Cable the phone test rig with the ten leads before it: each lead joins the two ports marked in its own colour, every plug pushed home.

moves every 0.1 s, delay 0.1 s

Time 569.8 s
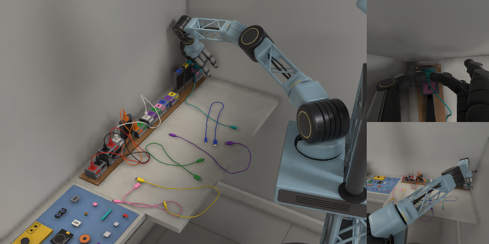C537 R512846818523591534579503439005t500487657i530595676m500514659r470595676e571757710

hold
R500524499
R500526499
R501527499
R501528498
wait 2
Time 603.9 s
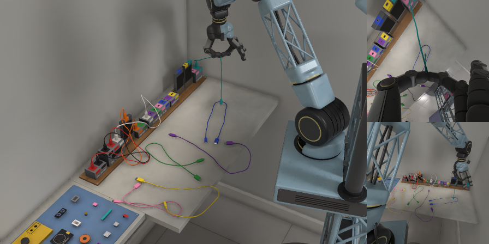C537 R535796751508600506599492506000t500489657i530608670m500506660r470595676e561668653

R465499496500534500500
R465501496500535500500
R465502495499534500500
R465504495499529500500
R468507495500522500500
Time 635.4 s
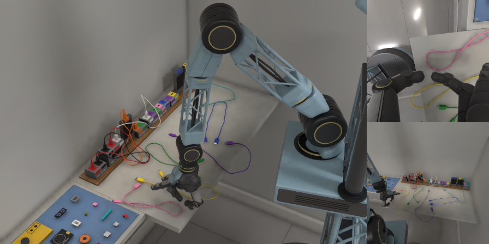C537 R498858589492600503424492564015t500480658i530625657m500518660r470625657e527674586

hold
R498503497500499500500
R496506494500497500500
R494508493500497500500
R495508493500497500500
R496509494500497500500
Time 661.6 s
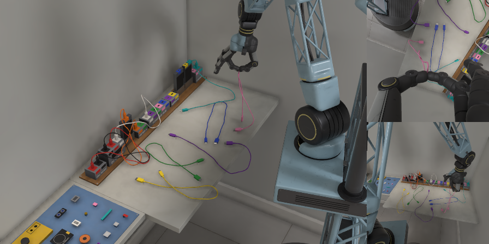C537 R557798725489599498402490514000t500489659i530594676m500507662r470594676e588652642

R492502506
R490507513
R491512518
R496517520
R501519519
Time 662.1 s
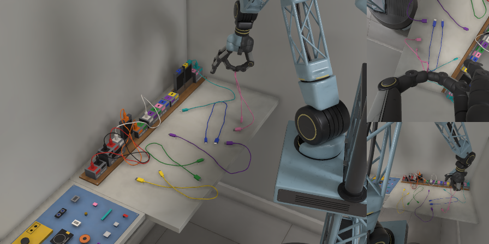C537 R553802732490599498402490514000t500489659i530594676m500507662r470594676e584656649

R506520518
R508520517
R510520517501500501500
R511519517502500501500
R512519516
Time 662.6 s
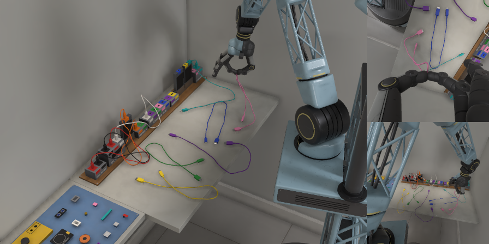C537 R557813741489599499402489514000t500489659i530594676m500507662r470594676e583663660

R512520515503501500500
R512520515503501501500
R513520514503501501500
R513519514504501501500
R513520514504501501500
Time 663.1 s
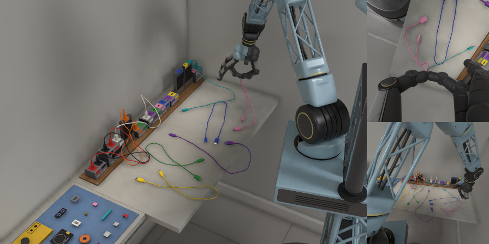C537 R563824749488599503402487515000t500489659i530594676m500507662r470594676e585669669

R513520513504501501500
R514520514504501501500
R514520513504501501500
R514519513504502501500
R514520512504501501500
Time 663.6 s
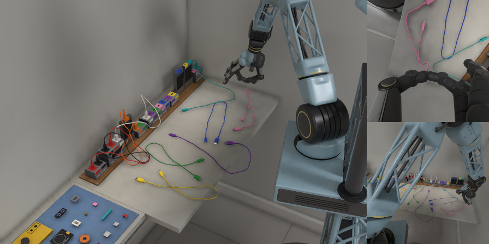C537 R570834756486599510403485517000t500489659i530594676m500507662r470594676e590675677

R514521512504501500500
R515521511504501500500
R513521510503501501500
R514521510502501501500
R514522511502501501500
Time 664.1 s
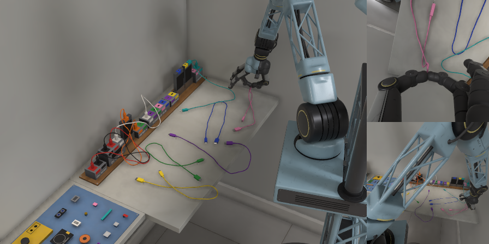C537 R578845762486598515403483517000t500489659i530594676m500507662r470594676e596682685

R512523510
R513523509
R511523507
R510521505501500500500
R506516503
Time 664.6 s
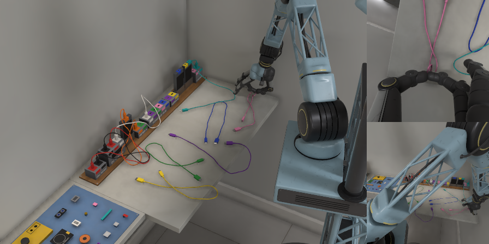C537 R584858767485598516403482518000t500489659i530594676m500507662r470594676e602691694

R504510502
hold
R500501500
hold
hold
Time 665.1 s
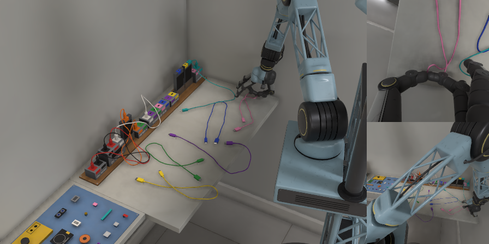C537 R585860767485597517403482518000t500489659i530594676m500507662r470594676e603693695

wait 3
R500504500t500520485i500501500m500467473r500501500
R500507500m500467472
R500506500t500514489i500508496m500476480r500509496
Rt500501496i500520489m500495492r500520489
Rt500491499i500521487m500510498
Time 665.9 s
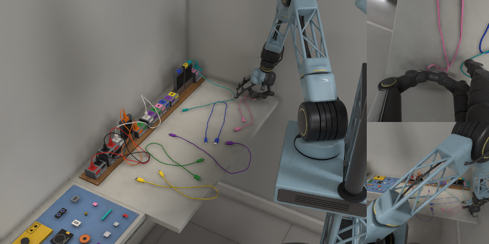C537 R585862767485597517403482517000t500489659i530599674m500507662r470600674e604695696

Rt500490500i500520486m500513499r500519487
Rt500490501i500513490m500513500r500513489
Rt500495501m500506501
Rm500501500
R500499499t500499500m500500501e494499499
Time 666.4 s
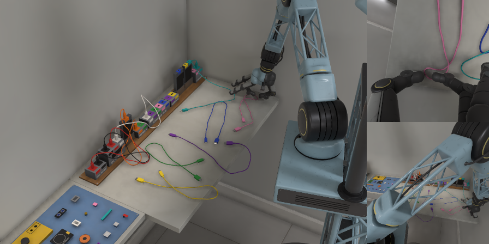C537 R585862767485597517403482517017t500479658i530624658m500519660r470622659e604695696

R500493499r500501500e494495496
R499486500e496490493
R501479500e497486490
R500476499t500502500m500498499e496484488
R498479496499505500500t500503499i500499501m500495498r500499501e492485487
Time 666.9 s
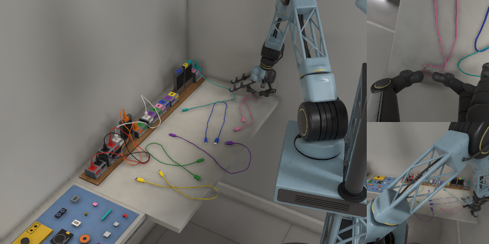C537 R585856767485597517403482517018t500478658i530625657m500519661r470625657e602689692

R496483492497511501500t500501500i500500499m500498500r500500499
R493488487495520501500t500503499i500498501m500495498r500499501
R492491484494529502500t500500501i500501499m500501501r500501499
R490494483494533502500r500504497
R491495483493534502500r500502498
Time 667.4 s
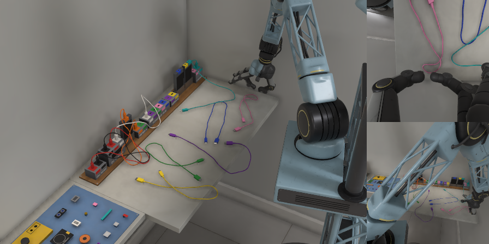C537 R582849761488598515415482550012t500481658i530624657m500516659r470623659e590684685

R491496484493534502500
R491497484494534501500
R492498484495534500500e459502485
R492498484495534500500e460503485
R491498485495534500500e462504485
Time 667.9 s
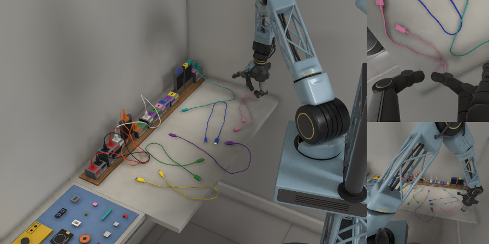C537 R578847753494599510462488591014t500480658i530625656m500517660r470624657e571683678

R492499484495535500500e464506485
R492500484496535500500e465507485
R492500484497534499500
R492500484497534499500
R492501484497535499500
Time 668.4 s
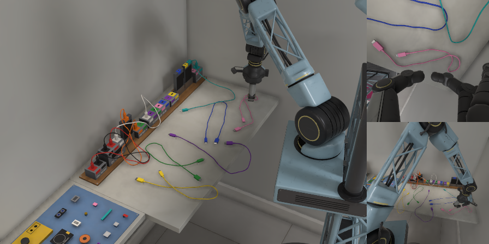C537 R574846745499600506523494597014t500480658i530625656m500517660r470624657e553686670

R492502484497535498500
R492502484498534498500
R491503484498534498500
R492504484498535498500e467518483
R491506485499535497500e466520482
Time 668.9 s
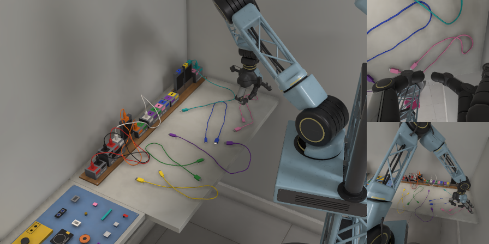C537 R570847736504600502577496564014t500480658i530625656m500517660r470624657e537693661

R491508484499534496500
R492512483500532496500
R493517484500529497500
R494519488500519498500
R497517494500508499500
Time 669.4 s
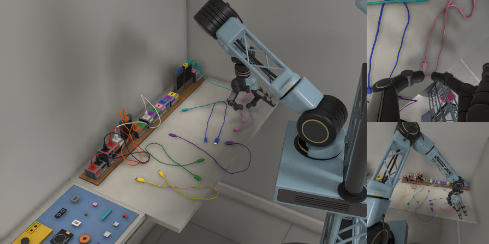C537 R566853728509600498599491512014t500480658i530625656m500517660r470624657e524703655

R499510498500502500500
hold
hold
hold
hold
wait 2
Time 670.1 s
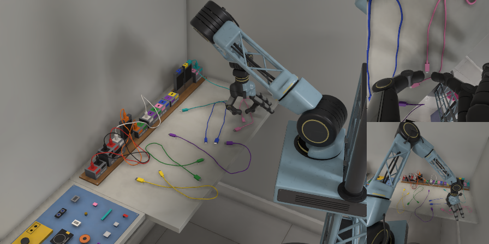C537 R565856727510600497599491508014t500480658i530625656m500517660r470624657e524705656

R500504504500499500500
R500508507
R501511509500498500500
R500510509500498500500
R500510508500498500500
R500511506e498511506
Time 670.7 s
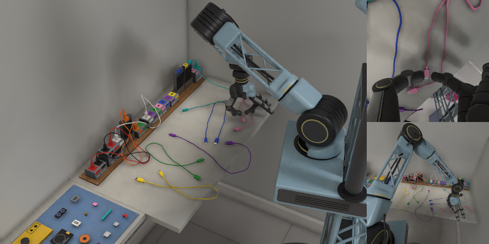C537 R565861731510599497599491511014t500480658i530625656m500517660r470624657e524710660

R500510504
R500508502
R501507500
R500507500
R499506500
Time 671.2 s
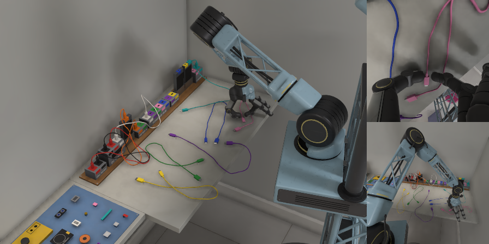C537 R566866732510599497599491512014t500480658i530625656m500517660r470624657e523713662

R500504500
R501504500
R501505500
Rt500499501
hold
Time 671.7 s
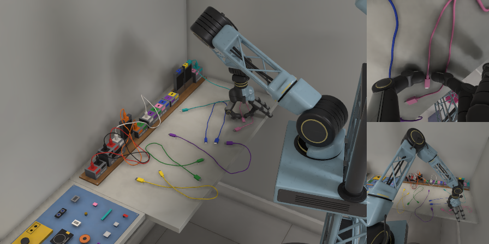C537 R565867732509600497599491512013t500481656i530625656m500517660r470624657e524714663

hold
Rt500498503
hold
Rt500498504m500501500
Rt500497504
hold
Rt500497504
R501502500
R501501500t500499503m500498500
Rt500504501m500495500
Rm500495500
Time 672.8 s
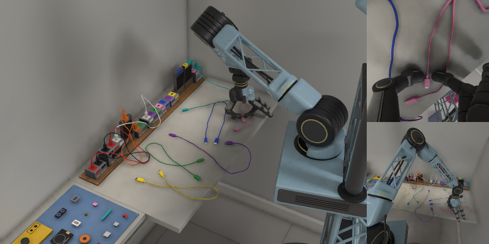C537 R565867732509600497599491512013t500481658i530625656m500517660r470624657e524713663

Rt500504500m500495500
Rt500503501m500495500
Rt500503501m500495500
Rt500503501m500495500
Rt500504500
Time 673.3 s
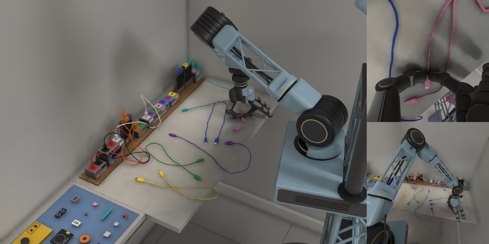C537 R565867732509600497599491512000t500486658i530625656m500509660r470624657e524714663

Rt500499500m500499499
Rt500503498i500497503m500493496r500498502
Ri500495505m500492496r500495504
Rt500504498i500493506m500492496
Ri500496504m500492496r500496503
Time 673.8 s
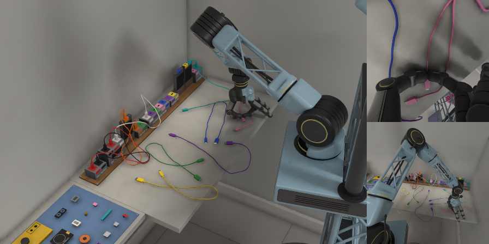C537 R565867732510600497599491512000t500487657i530622659m500508660r470621660e524714663

Rt500505498m500491495r500495503
Rt500505497i500498502r500495504
R501499500t500506497m500490494
R501496500i500499501m500489494r500497502
R501492500t500507496m500488493r500497502
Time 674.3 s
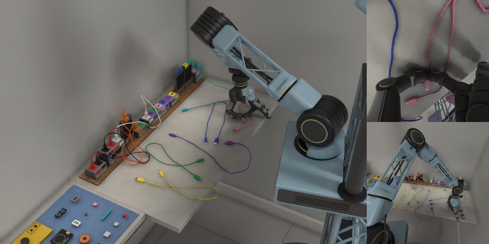C537 R565867732510599497599491512000t500487657i530617663m500507660r470615665e524713662

R500490500i500499501r500496503
R500487499t500508496i500497502m500487492r500494504
R500484499i500495504m500486491r500492505
R500480500t500509495i500495503m500485491r500492505
R500479501i500494504m500484490r500492504
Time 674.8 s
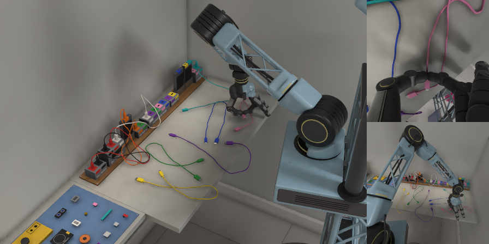C537 R565860732510599497599491512000t500487658i530614666m500507660r470606670e524708659

R501481500t500510494i500495503r500493504e499490491
R500484500i500492505m500483489r500494503e498492491
R500490500r500495502
Ri500493504r500496502
hold
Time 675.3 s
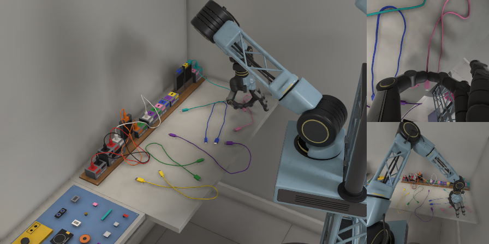C537 R566852732510599498599491512000t500487658i530604672m500507660r470596675e524705656

hold
Ri500497501
hold
Ri500497501r500499500
Ri500496502
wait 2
R496490497501499499500
R490477495502499498500
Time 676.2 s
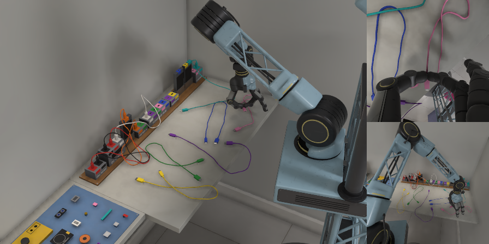C537 R566852732510599497599490512000t500487658i530595676m500507661r470594676e524704655

R479461495506498493500t500511493m500482488e495472462
R471453498511496488500e494466448
R467455502516493486500t500513492m500479485e490471441
R467462503519491486500t500515490m500476482e486484440
R468466505522490488500t500518488m500472478e484491440
